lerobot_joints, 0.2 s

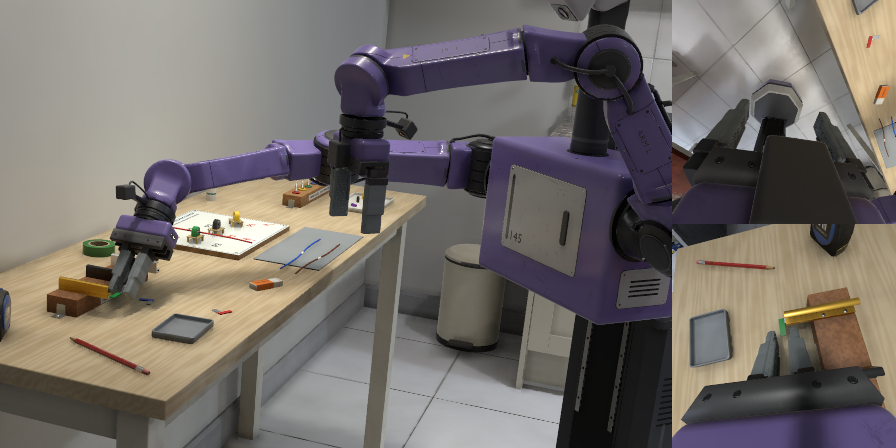R joints 92 28 75 38 117 59 -65, 773 -237 838, 48 47 -74, 70 -71 0, 18. L joints 154 -7 34 79 18 -90 63, 489 4 1011, 0 0 -100, 0 -100 0, 94. Torso joints 611. Camera 1177 1253 1353, -45 -86 -24, -89 45 8
{"right_j1.pos": 91.9, "right_j2.pos": 28.2, "right_j3.pos": 75.2, "right_j4.pos": 38.1, "right_j5.pos": 117.1, "right_j6.pos": 58.8, "right_j7.pos": -64.5, "right_grip.pos": 19, "left_j1.pos": 154.0, "left_j2.pos": -7.0, "left_j3.pos": 33.9, "left_j4.pos": 78.8, "left_j5.pos": 17.7, "left_j6.pos": -90.5, "left_j7.pos": 62.5, "left_grip.pos": 100, "t1.pos": 611.4}

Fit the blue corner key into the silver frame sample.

{"right_j1.pos": 94.9, "right_j2.pos": 32.0, "right_j3.pos": 74.0, "right_j4.pos": 44.2, "right_j5.pos": 115.4, "right_j6.pos": 58.9, "right_j7.pos": -62.8, "right_grip.pos": 19, "left_j1.pos": 154.0, "left_j2.pos": -7.0, "left_j3.pos": 33.9, "left_j4.pos": 78.7, "left_j5.pos": 17.7, "left_j6.pos": -90.5, "left_j7.pos": 62.5, "left_grip.pos": 100, "t1.pos": 611.4}
